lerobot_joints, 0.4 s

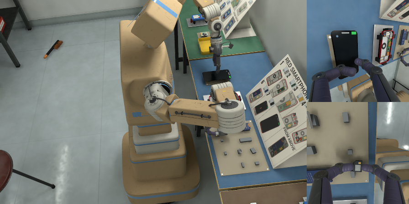R joints 121 38 -122 136 -64 4 10, 293 -258 14, 0 0 -100, -99 12 0, 16, tips 0 -17 130, 0 15 130. L joints 113 36 -109 116 -48 15 -95, 372 104 73, 0 -47 -88, 0 -88 47, 0, tips 0 0 146, 0 -11 109. Torso joints 374. Base. Camera 24 -1007 1201, -1 64 -77, 99 -9 -9
{"right_j1.pos": 120.7, "right_j2.pos": 37.6, "right_j3.pos": -122.5, "right_j4.pos": 136.1, "right_j5.pos": -64.5, "right_j6.pos": 3.9, "right_j7.pos": 10.5, "right_grip.pos": 13, "right_thumb_x.pos": 0.0, "right_thumb_y.pos": -17.5, "right_thumb_z.pos": 129.9, "right_index_x.pos": 0.0, "right_index_y.pos": 15.2, "right_index_z.pos": 130.1, "left_j1.pos": 113.3, "left_j2.pos": 35.5, "left_j3.pos": -108.9, "left_j4.pos": 115.5, "left_j5.pos": -47.9, "left_j6.pos": 14.8, "left_j7.pos": -94.7, "left_grip.pos": 0, "left_thumb_x.pos": 0.0, "left_thumb_y.pos": -0.2, "left_thumb_z.pos": 146.3, "left_index_x.pos": 0.0, "left_index_y.pos": -11.3, "left_index_z.pos": 108.6, "t1.pos": 374.4, "forward.pos": 0.0, "left.pos": 0.0, "turn_left.pos": 0.0}

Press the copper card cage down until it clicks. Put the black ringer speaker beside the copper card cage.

{"right_j1.pos": 125.8, "right_j2.pos": 25.8, "right_j3.pos": -115.1, "right_j4.pos": 131.8, "right_j5.pos": -63.6, "right_j6.pos": 14.8, "right_j7.pos": 17.9, "right_grip.pos": 1, "right_thumb_x.pos": 0.0, "right_thumb_y.pos": -11.9, "right_thumb_z.pos": 127.5, "right_index_x.pos": 0.0, "right_index_y.pos": 7.7, "right_index_z.pos": 127.1, "left_j1.pos": 113.2, "left_j2.pos": 35.5, "left_j3.pos": -109.0, "left_j4.pos": 115.4, "left_j5.pos": -47.9, "left_j6.pos": 14.7, "left_j7.pos": -94.8, "left_grip.pos": 0, "left_thumb_x.pos": 0.0, "left_thumb_y.pos": -0.4, "left_thumb_z.pos": 146.7, "left_index_x.pos": 0.0, "left_index_y.pos": -11.5, "left_index_z.pos": 108.5, "t1.pos": 374.7, "forward.pos": 0.2, "left.pos": -0.1, "turn_left.pos": 0.0}
